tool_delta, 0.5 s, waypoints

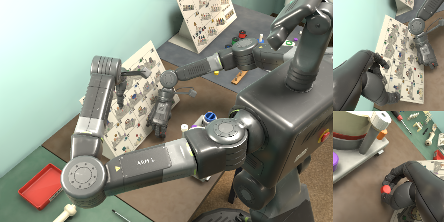R -5 1090 921, -1 100 0, -34 -1 -94, 13, tips 15 33 124, 24 62 126, 6 61 125, -9 40 61, -21 39 55. L -137 787 818, 0 100 1, 0 1 -100, 41, tips 15 -9 124, 15 -85 126, 6 -43 74, -10 -40 66, -21 -39 59. Base. Camera 1927, 0 72 69, 100 -1 0

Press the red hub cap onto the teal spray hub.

R500500476500500500487t503524491i497486495m500488495r500501496l500501498 L500500500500500500501t500500500i500500500m500500499r500500500l500500500
